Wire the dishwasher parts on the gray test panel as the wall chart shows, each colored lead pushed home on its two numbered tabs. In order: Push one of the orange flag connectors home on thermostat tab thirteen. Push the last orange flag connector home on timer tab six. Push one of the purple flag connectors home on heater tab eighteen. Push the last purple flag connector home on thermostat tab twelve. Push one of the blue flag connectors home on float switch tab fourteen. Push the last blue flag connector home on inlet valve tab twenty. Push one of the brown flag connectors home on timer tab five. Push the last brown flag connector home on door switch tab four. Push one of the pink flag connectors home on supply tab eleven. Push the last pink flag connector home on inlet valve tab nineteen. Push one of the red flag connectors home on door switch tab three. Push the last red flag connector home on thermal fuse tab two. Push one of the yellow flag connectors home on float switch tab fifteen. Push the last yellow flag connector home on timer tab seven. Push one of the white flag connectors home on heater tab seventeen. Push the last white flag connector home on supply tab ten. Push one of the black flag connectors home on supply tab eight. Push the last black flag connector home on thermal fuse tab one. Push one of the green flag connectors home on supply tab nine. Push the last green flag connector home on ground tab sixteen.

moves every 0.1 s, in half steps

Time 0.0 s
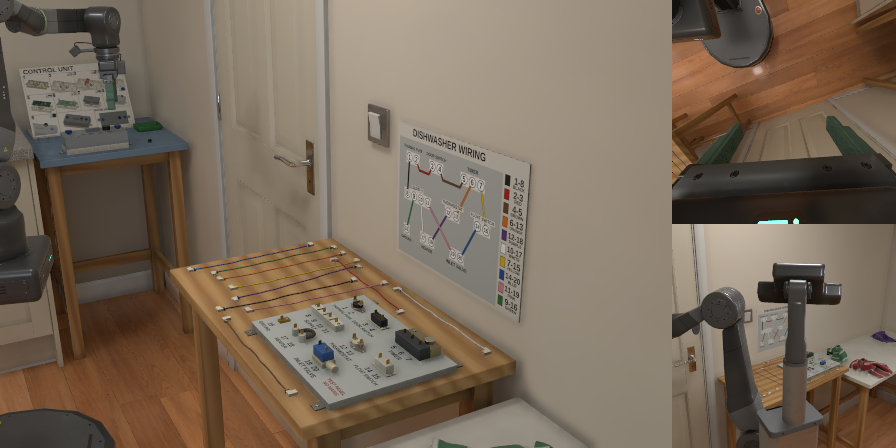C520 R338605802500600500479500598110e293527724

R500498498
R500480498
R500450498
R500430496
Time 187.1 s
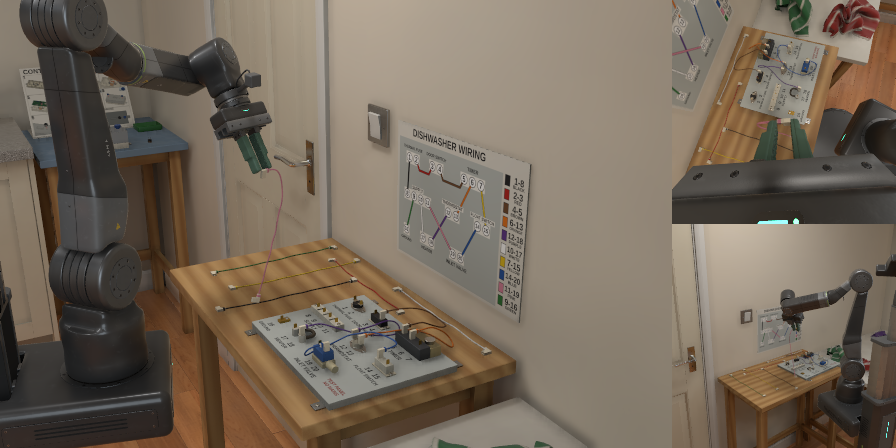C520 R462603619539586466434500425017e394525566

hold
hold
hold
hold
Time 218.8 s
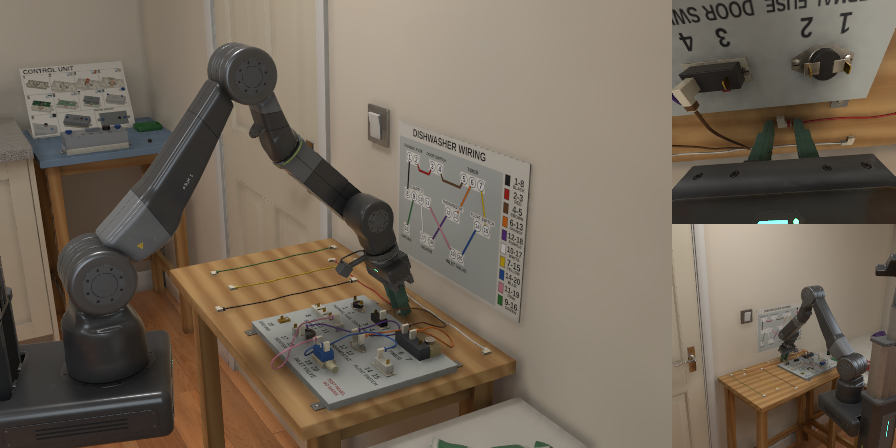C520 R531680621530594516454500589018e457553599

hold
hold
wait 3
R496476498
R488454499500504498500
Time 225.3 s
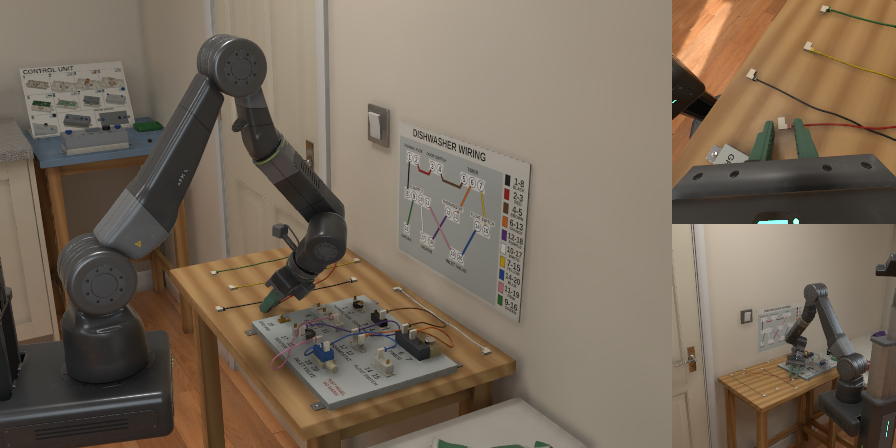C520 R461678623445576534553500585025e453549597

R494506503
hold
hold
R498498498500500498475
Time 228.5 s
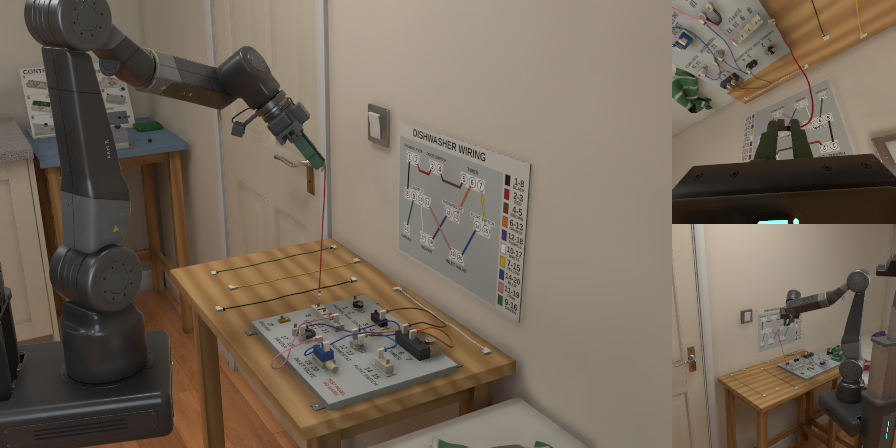C520 R491603627560580498504499600017e394525566

hold
hold
hold
hold
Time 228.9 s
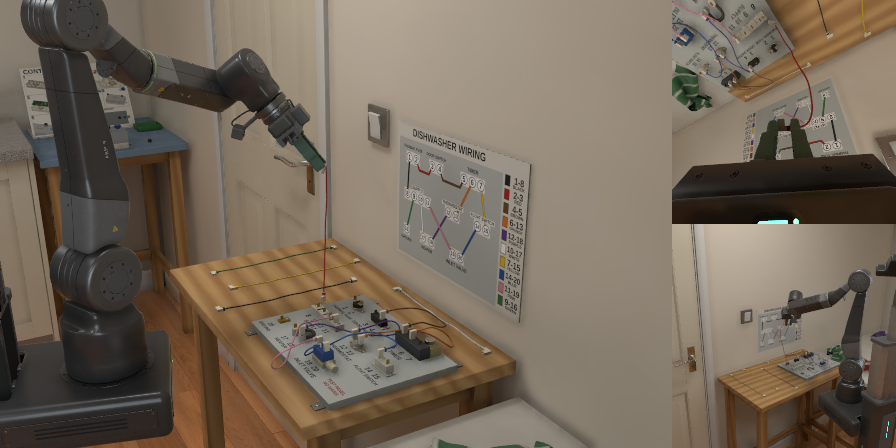C520 R491603624561579499502500600017e394525566

hold
R502500498
hold
hold
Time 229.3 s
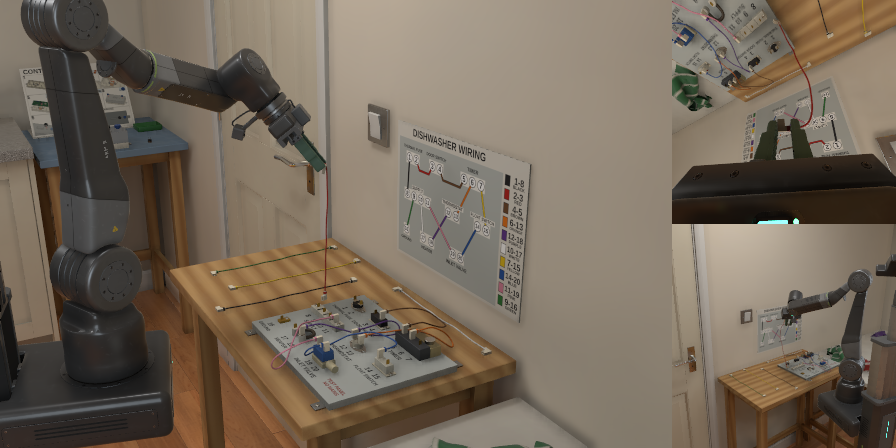C520 R491603624561579499503500600017e394525566

hold
hold
hold
hold
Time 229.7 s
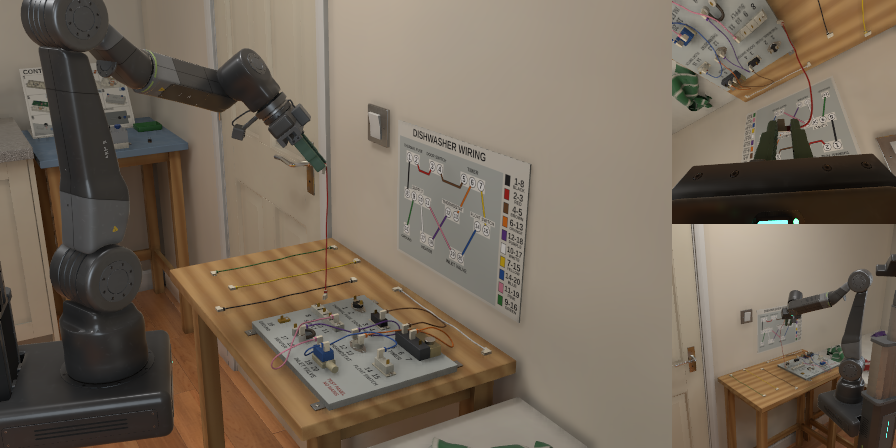C520 R491603624561579499503500600017e394525566

hold
hold
hold
hold
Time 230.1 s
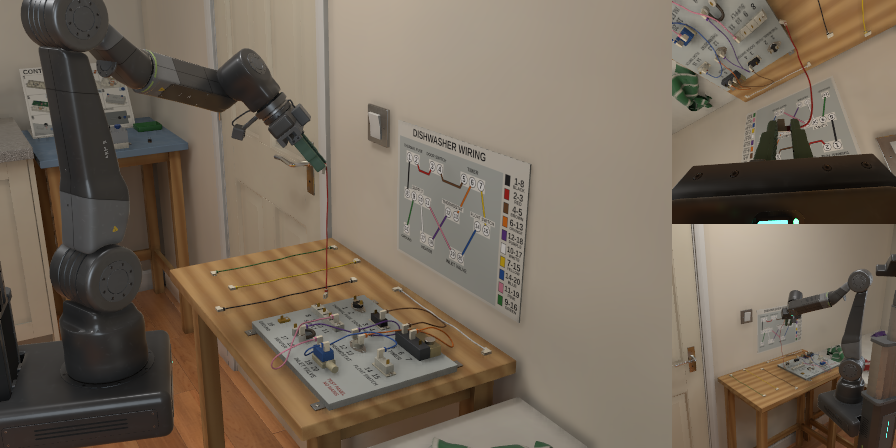C520 R491603624561579499503500600017e394525566

hold
hold
hold
hold
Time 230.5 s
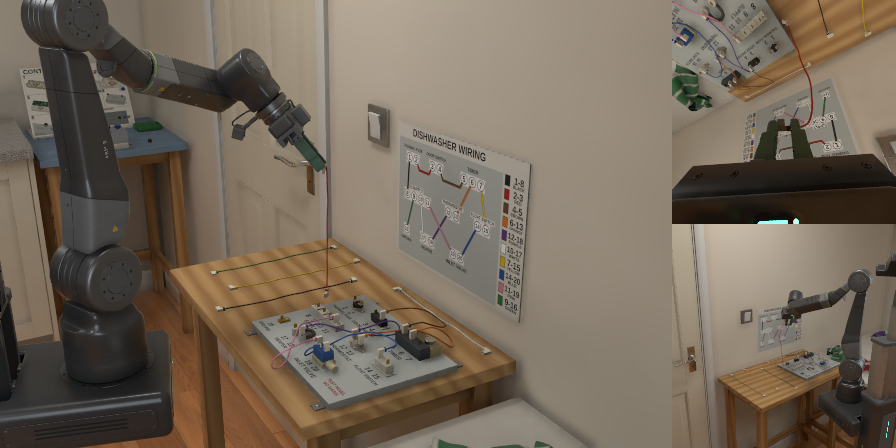C520 R491603624561579499503500600017e394525566

hold
hold
hold
hold
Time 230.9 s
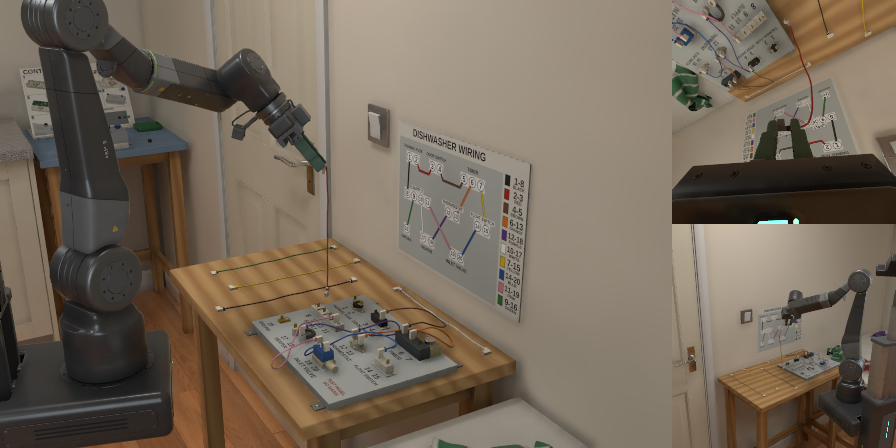C520 R491603624561579499503500600017e394525566

hold
hold
hold
hold
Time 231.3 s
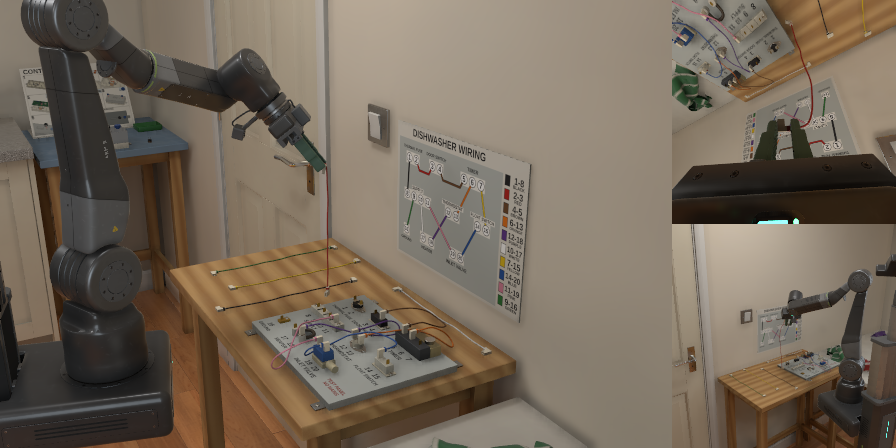C520 R491603624561579499503500600017e394525566

hold
R502522500
R506544503
R531552515500506498500
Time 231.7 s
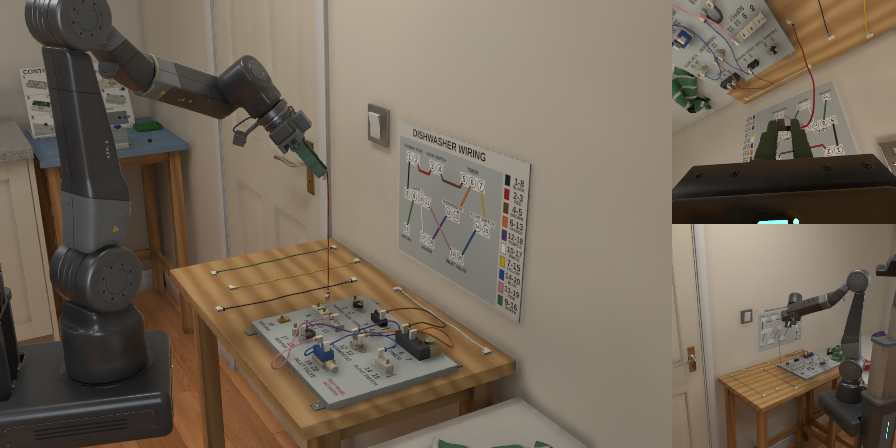C520 R492608625561579499503500600017e395525568

R559552527500510498500
R582556537500514496500
R594558538499520494500
R598566521499532494500
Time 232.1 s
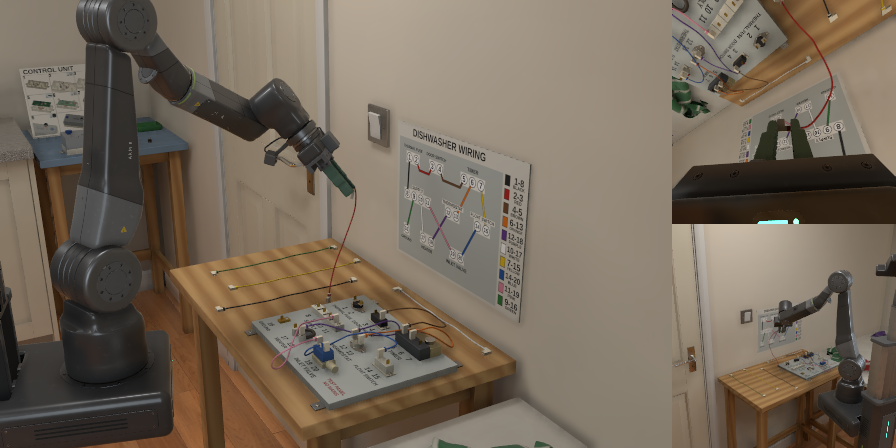C520 R508620632563577491514500599017e412529586

R594572500497544492500
R580576471497554488500
R559576447495562486500
R534578429493566487500
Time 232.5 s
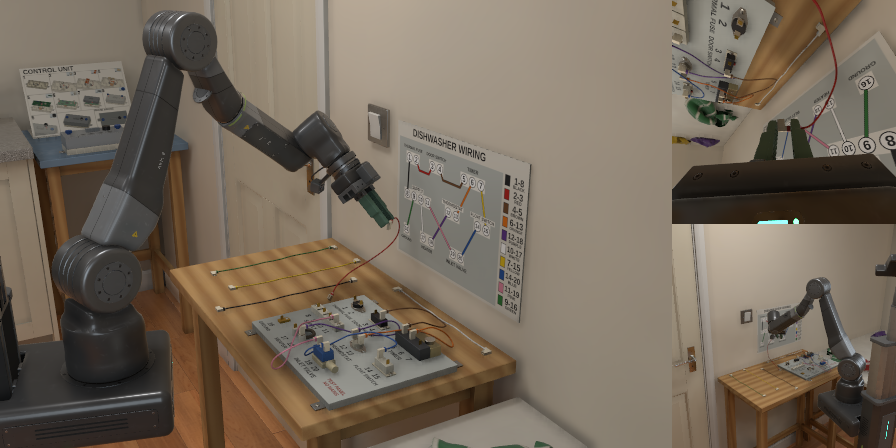C520 R524634629560574469545500589017e432540603

R507578421491564489500
R475574418491558491500
R451568422491550493500
R450564438494536497500
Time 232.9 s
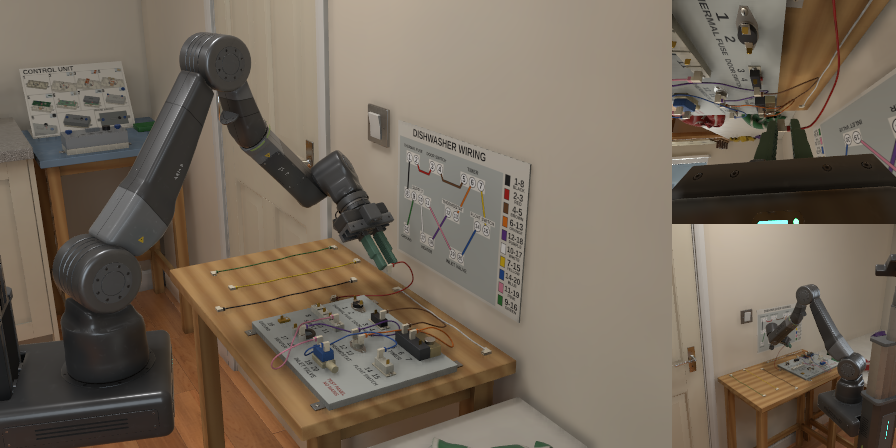C520 R524651612545567440580500560017e444550611

R464562459496524498500
R480552480
R491538493
R498518498500500500500
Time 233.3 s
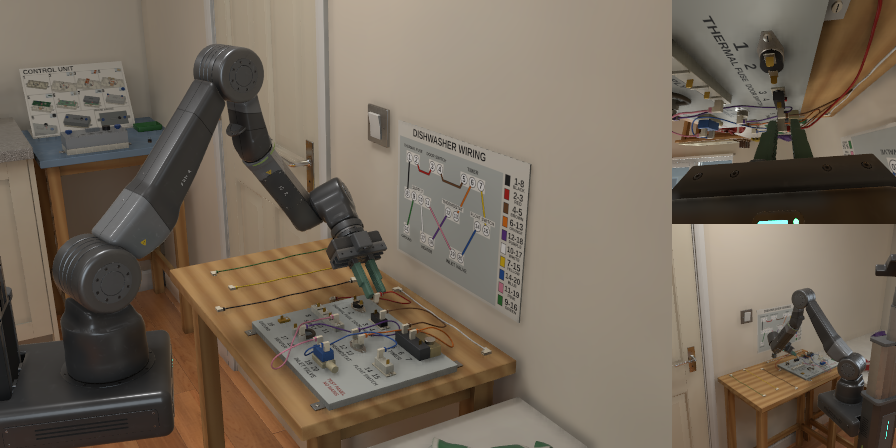C520 R517665605536564432588500547017e449555615

R500504498
hold
hold
hold
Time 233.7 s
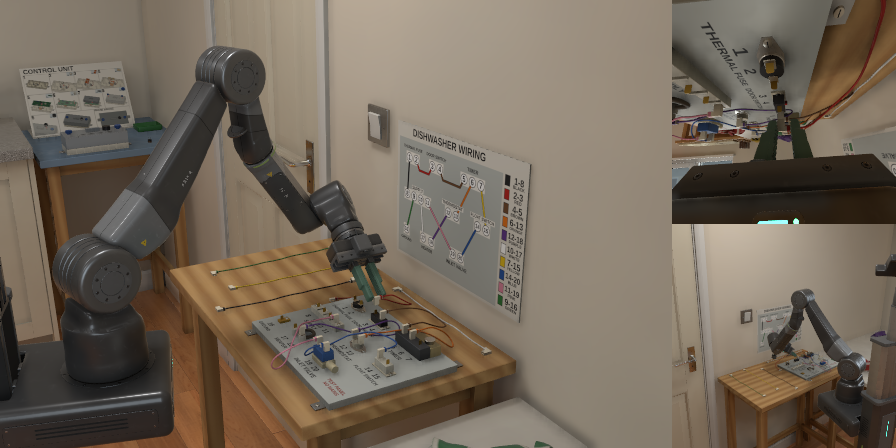C520 R518665605536564432588500547017e450556615

hold
R498498498
hold
hold
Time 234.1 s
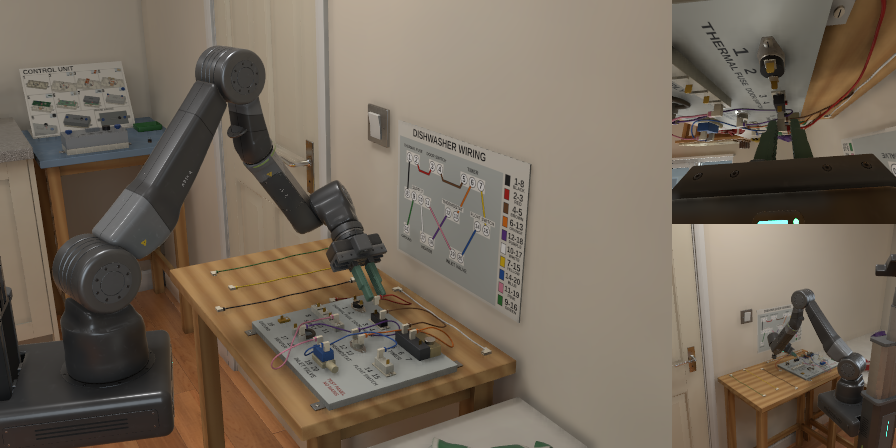C520 R517665605536564432588500547017e449556615

hold
R498504498500502502500
R498512498498502502500
R498514496
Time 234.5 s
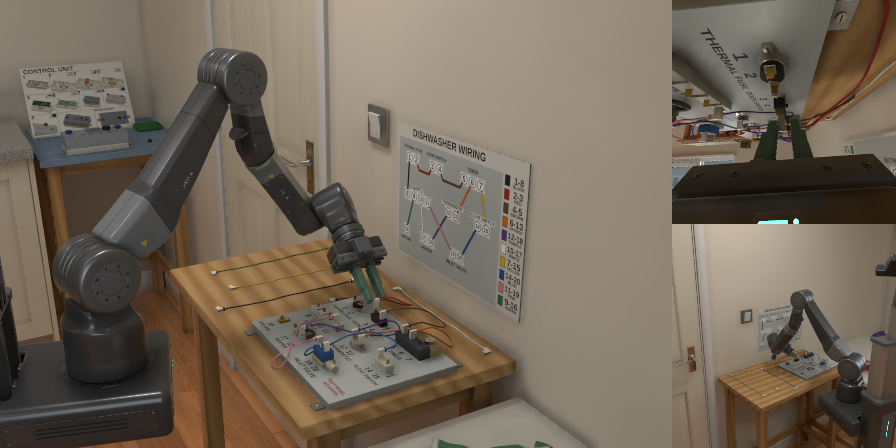C520 R517667605535564432588501547017e450557616

R498514496
R498512498
R498510498
R498508498
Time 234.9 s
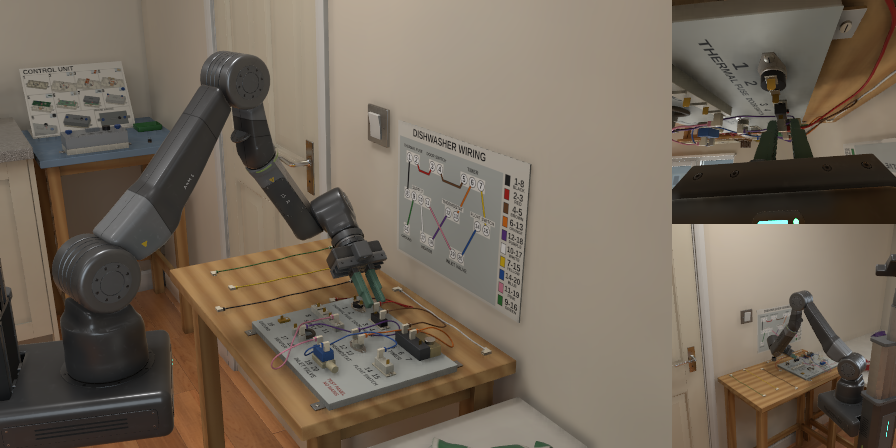C520 R517669605535563431588502547017e451558617

hold
hold
R498502498
R498500498502500502510
R498498498502500502509
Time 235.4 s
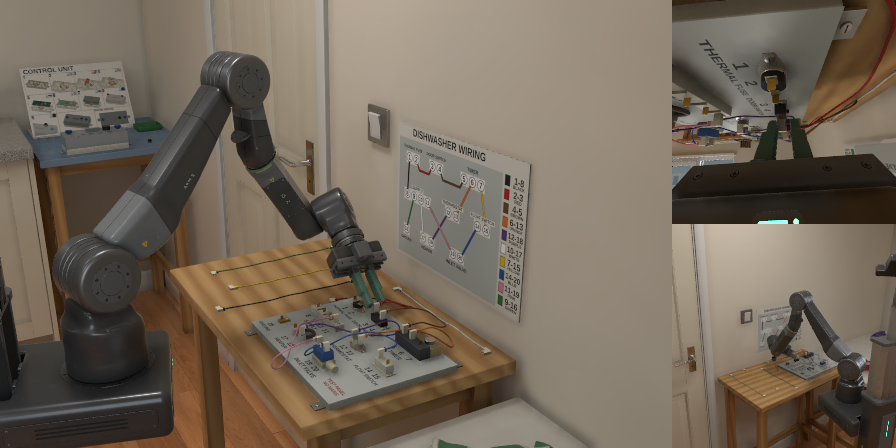C520 R517669605535563431588502547017e451558617

hold
hold
R498498498504502502500
R500494496521502510500
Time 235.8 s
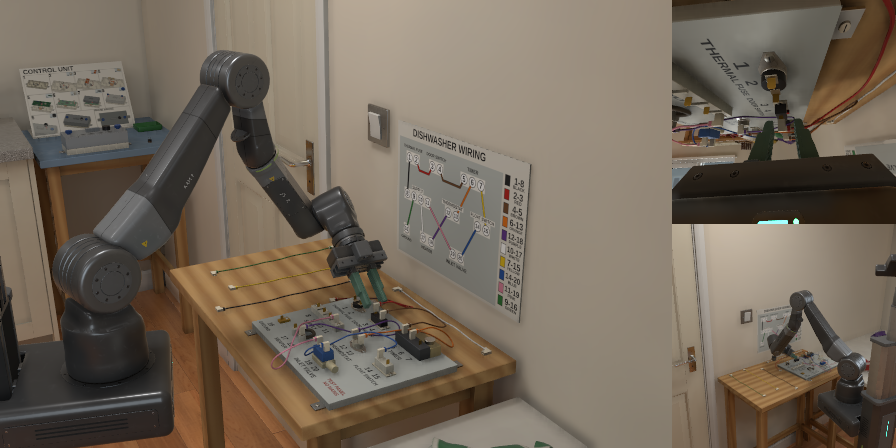C520 R517669605533566433589502546026e451558617

R500488496538500519500
R499484494550500526500
R500486496557500529500
R508492499561500531500
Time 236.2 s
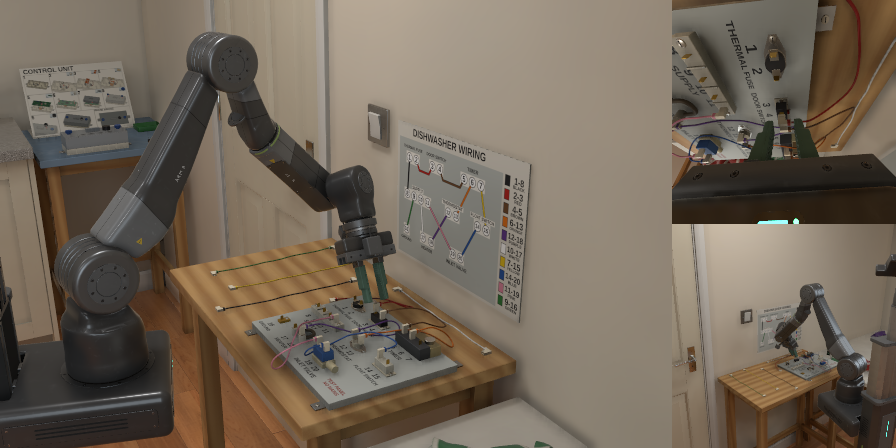C520 R517667604520589458588502547026e448548604

R514498505563500531500
R514500505555500527500
R510500505542500520500
R502504504523500510500
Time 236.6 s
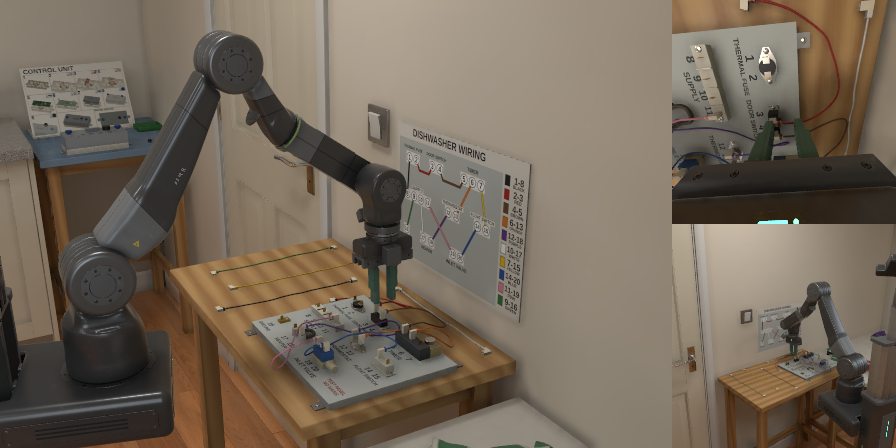C520 R521667605501600499588500547026e452547593

R498508500508500503500
R496512500
R498514498
R498520498
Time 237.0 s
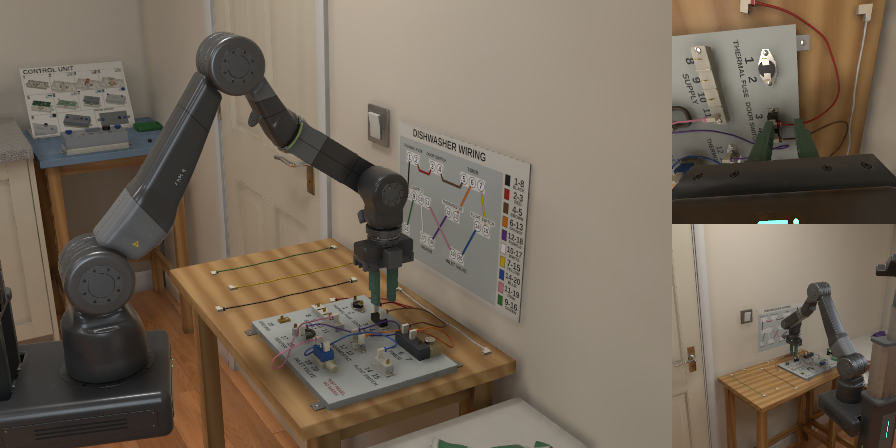C520 R521668605500600500588500547026e453547592

R498522498
hold
R498514500
hold
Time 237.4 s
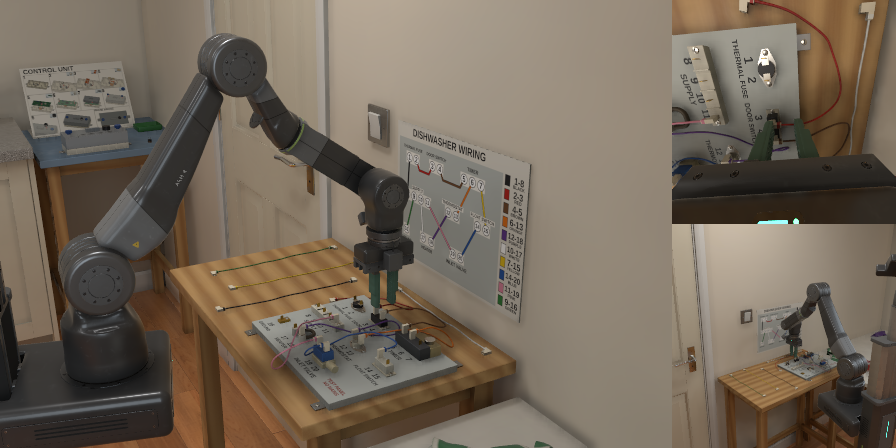C520 R521669605500600500588500547026e454548593

hold
hold
R498494498
R494474503
R478454524498502496500
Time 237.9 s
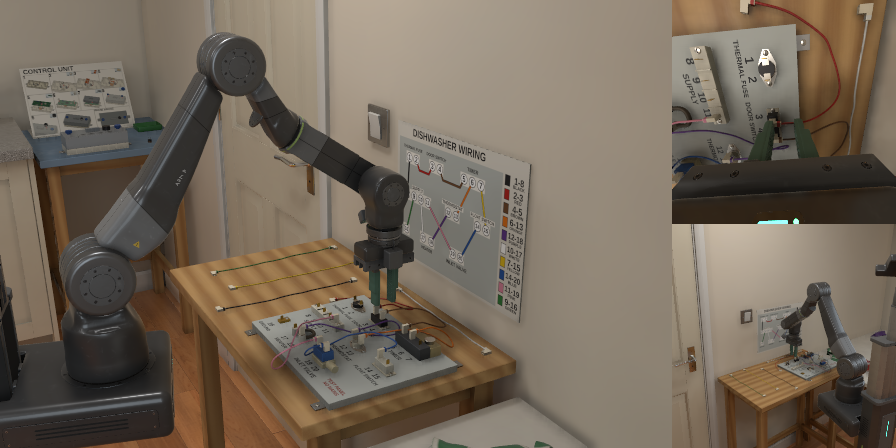C520 R521667606499600500588500547026e452547592

R456448550494504497500
R436456572492510497500
R427470587490518495500
R422482593487522493500
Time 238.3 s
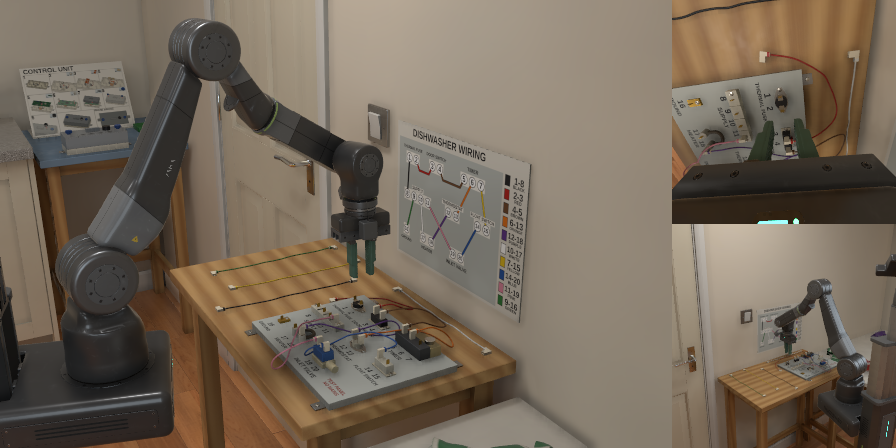C520 R508658620502600494592500540026e440541597

R424490591485522493500
R433492578484516495500
R443492563482510496500
R462500544486506495500
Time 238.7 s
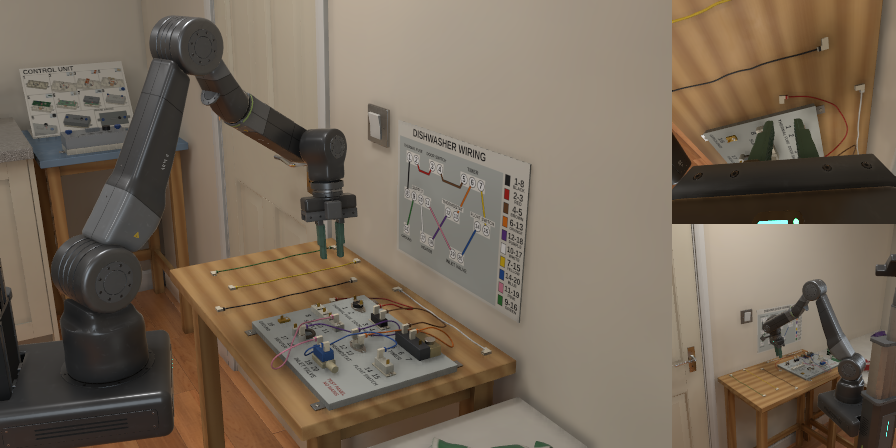C520 R494656638506598480596500528026e431541607

R476508524492502497500
R491508507
R496502500
hold
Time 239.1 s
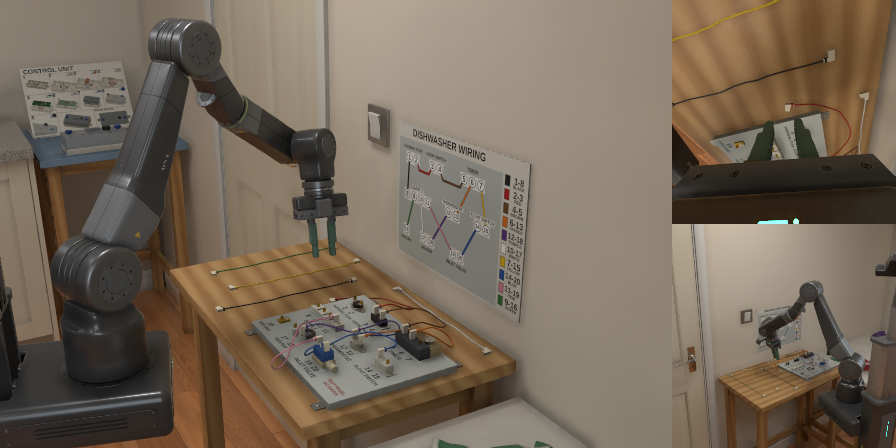C520 R491657641507597477596500528026e430542611

hold
R502506498490500497500
R504514498479502494500
R506520499469504493500
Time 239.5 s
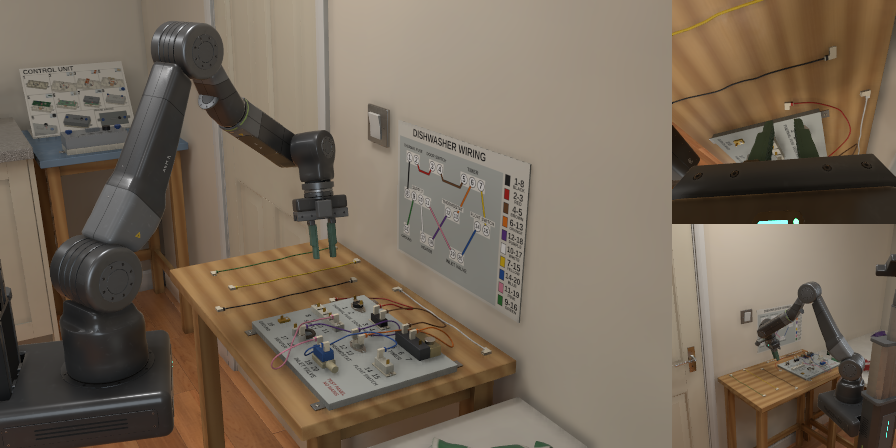C520 R491659641509595469596500527026e431545614

R506524497461504489500
R508530497453504488500
R508536497451504486500
R509546493457502490500
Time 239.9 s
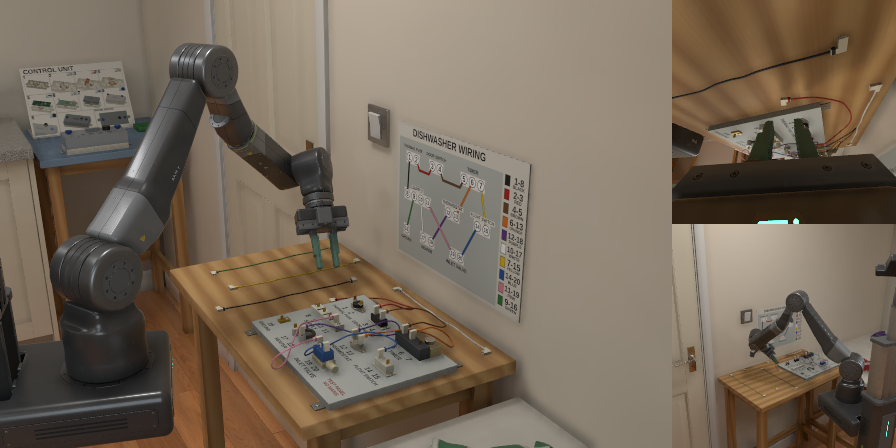C520 R493666641515578440597500524026e436557629

R507550487469502493500
R505542484484502495500
R501530484
R501516490
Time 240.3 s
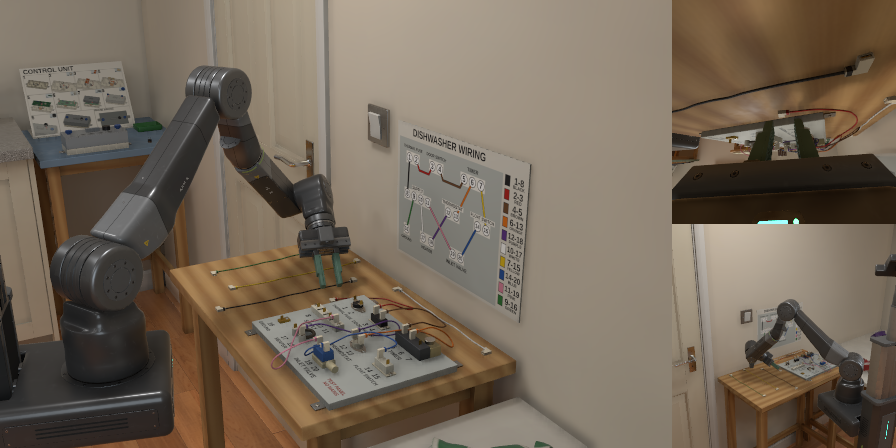C520 R495674639516568428597500523026e440568637

hold
hold
R498498498
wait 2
R499506490502498500500
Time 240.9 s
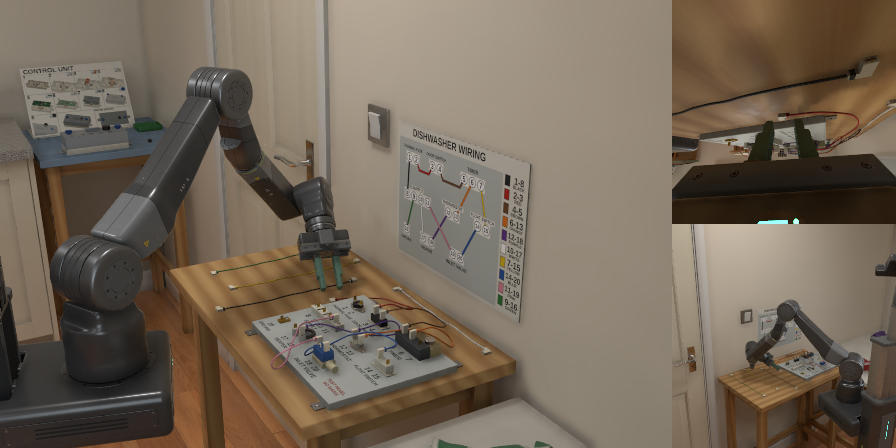C520 R495676638517568429597500523026e441568637

R501512484
R503512484
R503510486
R501506488
